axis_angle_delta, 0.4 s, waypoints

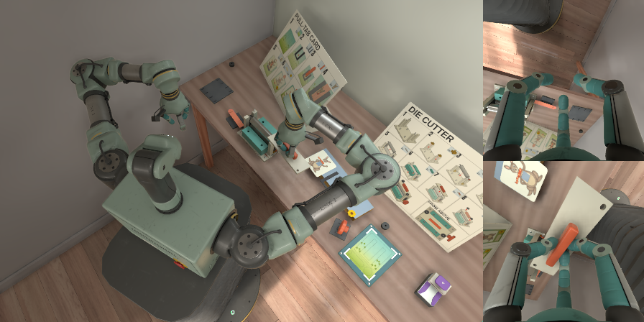R 438 -147 198, -1 -1 -100, -88 47 1, 15, tips 0 -18 146, 11 9 145, -11 8 145. L 348 255 200, 0 0 -100, -45 89 0, 38, tips 0 27 147, 23 -13 147, -24 -14 146. Base. Camera -119 -293 1110, 42 25 -87, 50 -87 -1

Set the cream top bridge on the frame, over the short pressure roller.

right position: 10.0 14.9 -1.4; rotation: 0.08 -0.05 1.00 5.5; gripper: 0.0; thumb: 0.0 1.0 -0.4; index: -0.8 -0.7 -0.5; middle: 0.8 -0.7 -0.6
left position: 0.0 0.1 0.0; rotation: -0.78 0.63 -0.01 0.1; gripper: 3.9; thumb: 0.0 0.0 0.0; index: 0.0 0.0 0.0; middle: 0.0 0.0 0.0
base: 0.0 0.0 0.0
